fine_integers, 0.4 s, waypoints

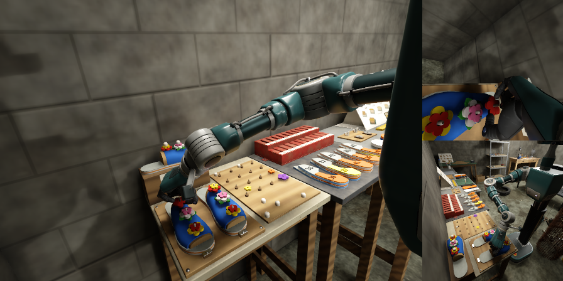R 521 196 78, 26 -20 -95, 62 79 1, 20, tips 16 23 107, 17 71 107, 6 44 67, -10 41 59, -22 41 54. Base. Camera 39 289 419, 87 -38 -32, -42 -90 -10
52129,19620,7753,9256,26646,-1437,1970,1649,2300,10676,1670,7147,10748,600,4393,6744,-984,4099,5936,-2162,4078,5386,0,0,0

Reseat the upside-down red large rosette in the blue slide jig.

52134,19617,7754,9258,26647,-1436,2794,1544,1688,10668,1569,7721,10741,600,4393,6994,-984,4099,6136,-2161,4028,5586,-1,-10,0
